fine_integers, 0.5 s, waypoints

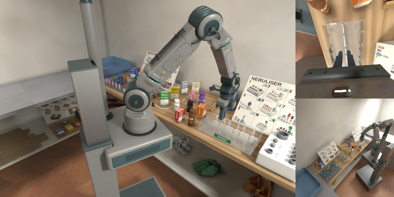R 516 -82 905, 1 0 -100, 95 31 1, 14. Base. Camera -185 -644 1450, 37 81 -46, 91 -42 -2
51574,-8212,90461,18439,25418,105,1432,0,0,0

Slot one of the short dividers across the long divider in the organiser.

43841,9735,94638,19247,24821,67,2422,1,0,1
